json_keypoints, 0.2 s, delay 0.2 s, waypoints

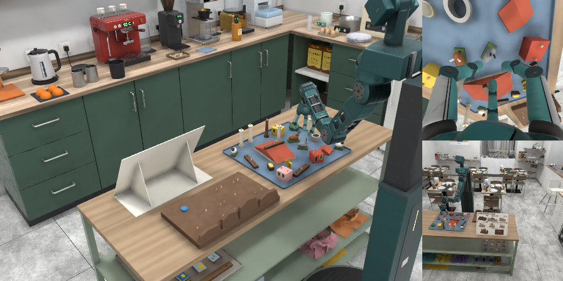R 509 -195 112, -6 11 -99, -56 82 13, 40, tips 0 -29 152, 24 14 152, -24 14 152. Base. Camera -636 1324 1111, 68 -54 -49, -64 -77 -4
{"arm": {"points": [516.4, -208.3, 231.1, 525.8, -219.5, 108.3, 492.3, -170.3, 115.9], "thumb": [0.0, -29.2, 152.4], "index": [24.1, 13.9, 152.0], "middle": [-24.1, 13.9, 152.0]}, "base": [0.0, 0.0, 0.000]}

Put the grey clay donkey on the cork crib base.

{"arm": {"points": [511.8, -214.3, 218.2, 522.1, -227.9, 95.1, 486.2, -175.0, 103.2], "thumb": [0.0, -30.4, 152.9], "index": [26.5, 15.6, 152.6], "middle": [-26.5, 15.6, 152.6]}}
